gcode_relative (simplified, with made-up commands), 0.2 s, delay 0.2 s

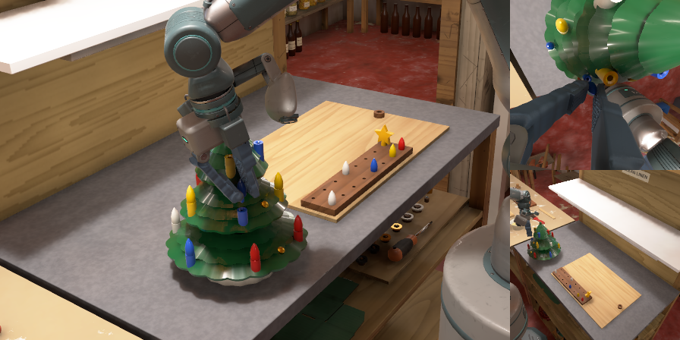R 328 337 184, -4 -26 -97, -17 -95 26, 12. Camera -447 891 690, 72 -53 -45, -61 -79 -6

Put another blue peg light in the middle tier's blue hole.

G91 G1 X0.2 Y0.5 Z-7.8 A0.0 B0.0 C0.0 S9.4
